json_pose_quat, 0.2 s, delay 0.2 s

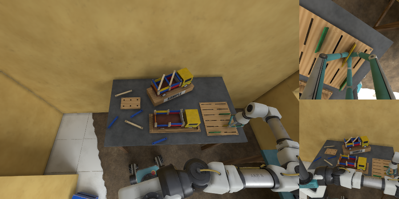R 251 -717 830, 0 0 -100, -97 24 0, 1, tips 0 -8 199, 5 4 199, -4 4 199. Base. Camera 103 -30 1809, 48 -12 -87, -26 -97 -1
{"arm": {"position": [0.251, -0.717, 0.830], "rotation": [0.000, 0.618, -0.786, -0.002], "gripper": 0.001, "thumb": [0.000, -0.008, 0.199], "index": [0.005, 0.004, 0.199], "middle": [-0.004, 0.004, 0.199]}, "base": [0.000, 0.000, 0.000]}

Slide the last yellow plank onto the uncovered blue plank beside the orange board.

{"arm": {"position": [0.253, -0.677, 0.910], "gripper": 0.000, "thumb": [0.000, 0.002, 0.195], "index": [-0.006, -0.003, 0.194], "middle": [0.008, -0.004, 0.193]}}
